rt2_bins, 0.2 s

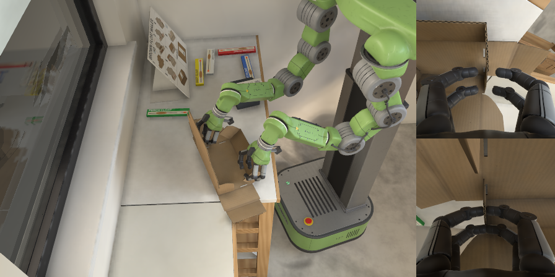R 605 -85 58, 55 2 -83, -4 100 0, 0, tips 18 -7 130, 18 6 130, -18 5 129, -18 -5 129. L 495 157 89, 45 1 -89, -4 100 0, 27, tips 18 23 131, 18 -20 130, -18 -20 130, -18 20 130. Base. Camera 787 946 1302, -13 -63 -76, -95 29 -8

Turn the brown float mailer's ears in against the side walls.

0 128 128 128 128 128 128 255 128 128 128 128 128 128 128 128 128 128 128 128 129 128 119 129 120 128 202 128 128 128 128 125 129 128 125 129 128 131 129 128 128 128
